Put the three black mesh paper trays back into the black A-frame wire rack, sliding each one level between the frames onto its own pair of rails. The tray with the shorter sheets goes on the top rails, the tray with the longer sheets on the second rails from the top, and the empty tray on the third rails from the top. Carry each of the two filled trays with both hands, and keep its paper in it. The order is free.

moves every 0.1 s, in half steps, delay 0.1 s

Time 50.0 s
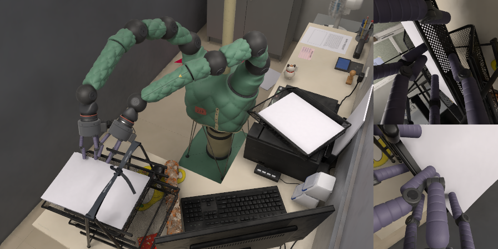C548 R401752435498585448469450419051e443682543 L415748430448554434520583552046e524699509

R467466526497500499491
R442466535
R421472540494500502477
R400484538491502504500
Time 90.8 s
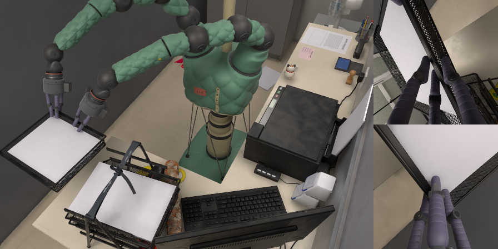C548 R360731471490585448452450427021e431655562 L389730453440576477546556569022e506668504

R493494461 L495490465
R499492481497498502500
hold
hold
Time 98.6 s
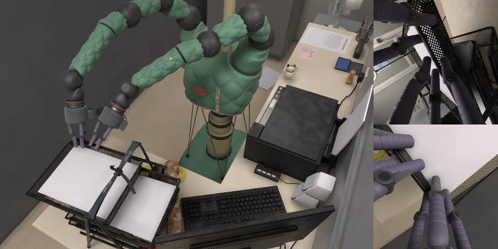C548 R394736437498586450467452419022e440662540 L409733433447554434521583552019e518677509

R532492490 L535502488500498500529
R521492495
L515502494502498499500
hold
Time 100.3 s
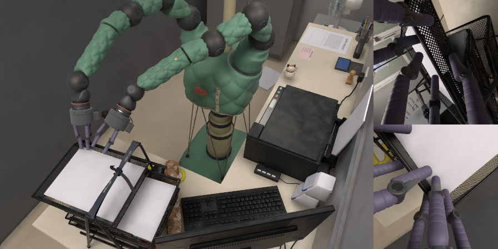C548 R398736435499586449467451419022e442660540 L414734431448554434521583552048e522676508

R512494499503498501532
R509496499
R507496500
hold
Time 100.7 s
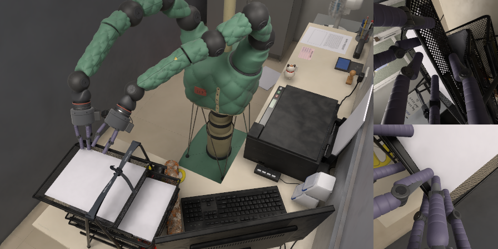C548 R399736435499586449467452419025e442660540 L415734431448554434521583552048e522676508

R507500503500498500500
hold
R506496501
hold
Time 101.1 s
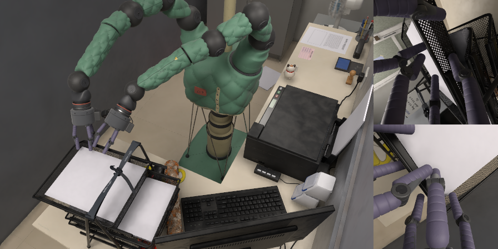C548 R399736435499586449468452419052e442660540 L415734430448554434520583552047e522676508

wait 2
R506494501
R502490506
R497482509
R482474520
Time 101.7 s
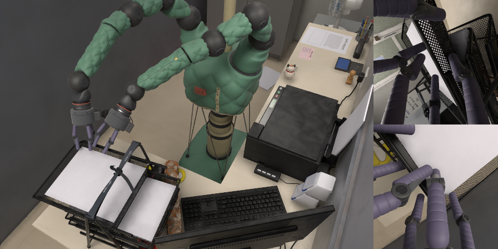C548 R399736435499586449468452419052e442660540 L415734430448554434520583552047e522676508

R466468528498500501491e489506512
R440468537e480510516
R416472541495500503476
R396482536489502505500
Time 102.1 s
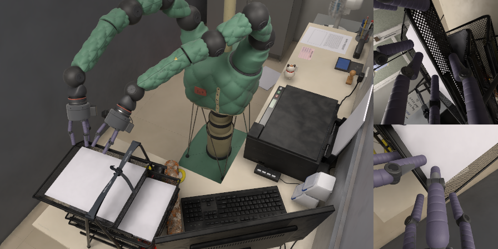C548 R394732438499586449468451419053e441659542 L415734431448554434521583552048e522676508

R384502526483502507470 L501496502
R384524507474504511500 L498496504
R392542487465504517478 L492496506
R412556461456504521500 L482496510
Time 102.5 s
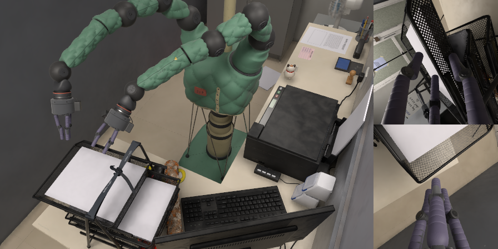C548 R377731443496581442469444423012e434664545 L414734431448554434521583552048e522676508

R434560443451506524500 L471496515
R461558432453506523500 L459496518
R486548430459506521500 L453494520
R511532434468506517500 L447496522
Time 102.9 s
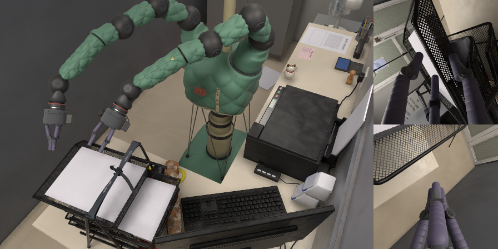C548 R364741435487564424475424440002e430678543 L410734432448555434521583552048e518677509

R531520442479504512500 L448496524
R540508453487502506500 L452498521
R542500466 L458498520
R534498479 L467498516
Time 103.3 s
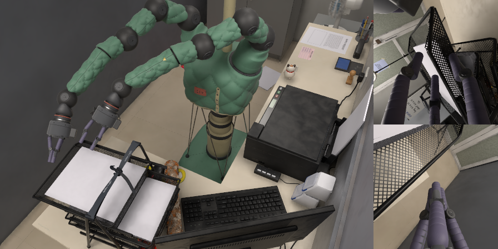C548 R366746425480552417480415452002e434689539 L401734436448555434521583552048e511681510

R525496487498500501500 L477496513498500501460
R517496493 L488496508498500501460
L496496505500500500460
L501496502
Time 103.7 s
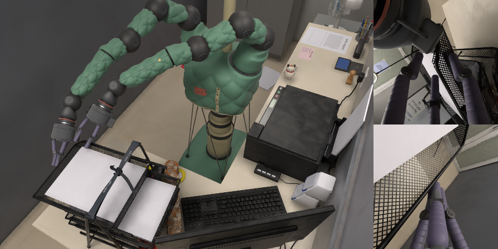C548 R370746422480550416480414453002e436689538 L396735438448554434521583552048e507683511

L504498502500500500462
hold
hold
R502496503
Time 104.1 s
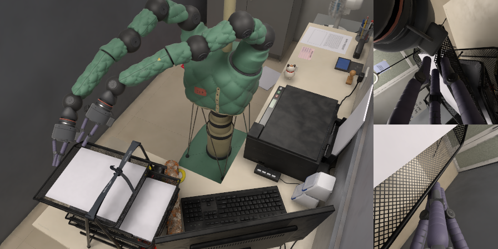C548 R371746422480550416480414453002e436689538 L396733438448554434521583552019e507683511

R504496502 L506504501
R512496499 L512504499
R523496494 L521504495
R538496488 L535504491
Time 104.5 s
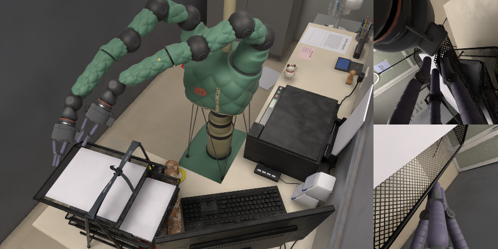C548 R371746422480550416480414453002e436689538 L396733438448554434522583551018e507683511

R552496484 L549504483
R563494478 L561504480
R569494477 L568504475
R571496476 L571504476
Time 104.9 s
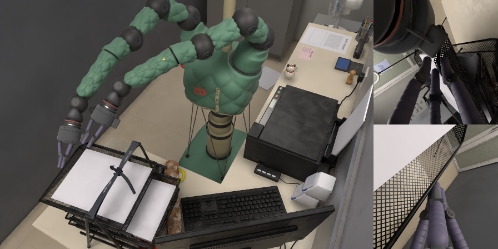C548 R377746419479550416480414453002e439688538 L402733435448554434522584550018e512681511

R569498477 L568504475e540480484
R561498480 L560504478e534484486
R552498484 L551504482504496502530
L534504489
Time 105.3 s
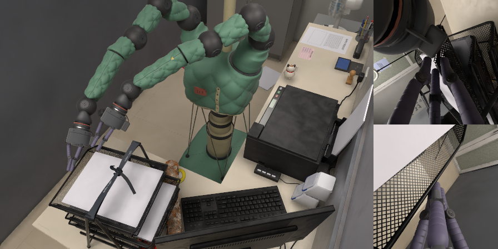C548 R387746415480550416480414453002e444685537 L411733432448554434522584550018e519677509

R521496495
L513504498
hold
hold
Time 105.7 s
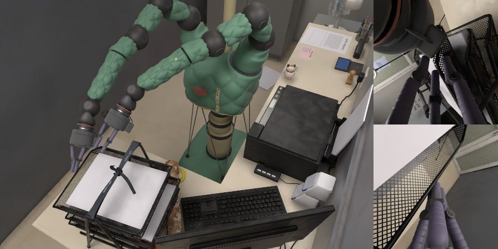C548 R390746414480550416480414453002e445685536 L414734431448554434521583551033e522676508

hold
R506496501
L503496501
L503496501
hold
R504496502
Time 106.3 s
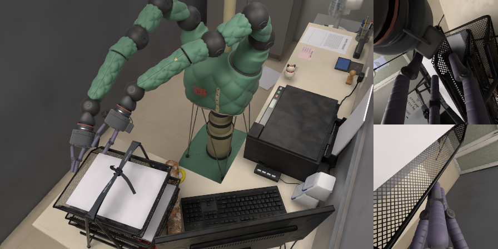C548 R390746414480550416480414453002e445685536 L414735430448554434521583552048e522677508

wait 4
L503496501
hold
hold
hold
L507492507
L514486513500500500503
L520478522502500499503
L528472534503502498506
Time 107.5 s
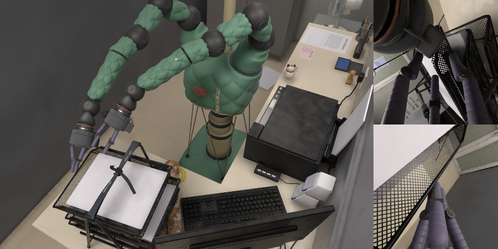C548 R390746414480550416480414453002e445685536 L415734431448554434520583552048e523676509

L539464549508504497500e538460520
L549456564511506495500e548456527
R507496500 L561450577517508493500e562440530
R512496499 L570444590522510490500
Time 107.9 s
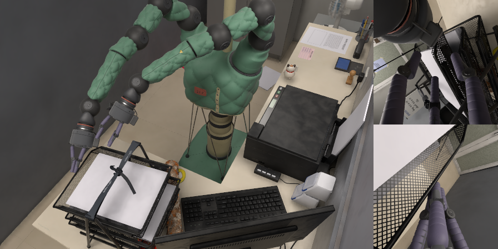C548 R390746414480550416480414453002e445685536 L420729437448557436523581554054e529670512

R519496496 L575440601528512488500
R527496493 L578440606533514484500
R532496490 L577444605533516484500
R530496491 L572448596533516484500
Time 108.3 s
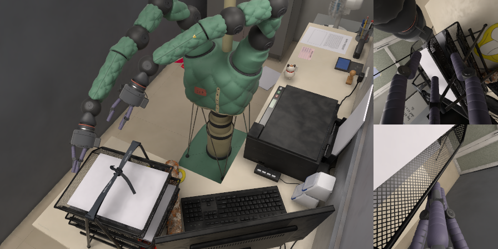C548 R391746414480550416480414453002e446685536 L431721452448567448531572562054e541656517

R526496492 L561456584530514487500
R520496494 L552462571525512487500
L539470556520508491500
R509496499 L530478540514506493500
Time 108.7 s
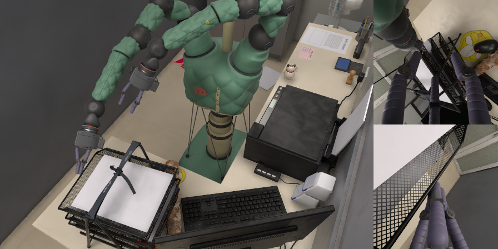C548 R395746412480550416480414453002e447684535 L441714466450578463541559570054e550643519

L519486524509504496500
hold
hold
hold
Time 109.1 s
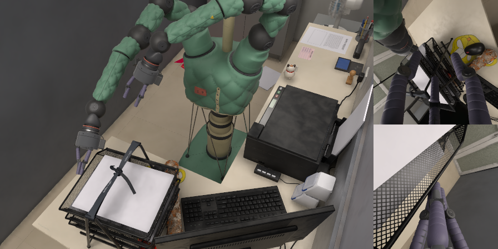C548 R395746412480550416480414453002e448684535 L444711471451582469544553572054e553639520

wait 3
R501494504
R495492511500500500510
R486486519500500500504
R476482529500500500507 L504496502
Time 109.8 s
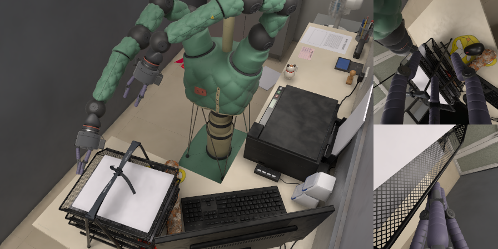C548 R395746412480550416480414453002e448684535 L444711471451582470544553572054e553639520

R468478539
R462474551500500500505
R456468567
R456468581500500500517
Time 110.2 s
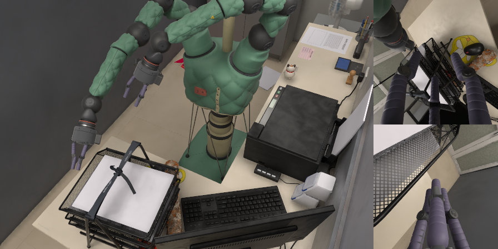C548 R391743417480550416480414453014e446682539 L444711471451582470544553572054e553639520

R456466594
R458466602500500500521
R463468605
R470470604500500500515
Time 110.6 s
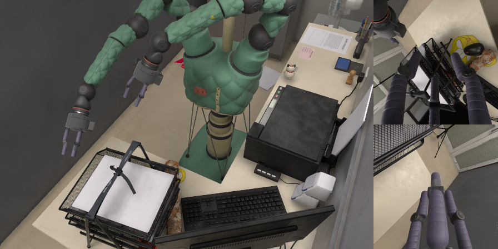C548 R383739431480550416480414453039e445678549 L444711471451582470544553572054e553639520

R476474592
R479478578
R485484559
R490488541
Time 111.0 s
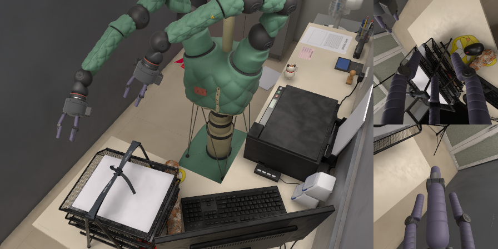C548 R378735446480550416480414453053e446674559 L444711471451582470544553572054e553639520

R495490525
hold
hold
hold
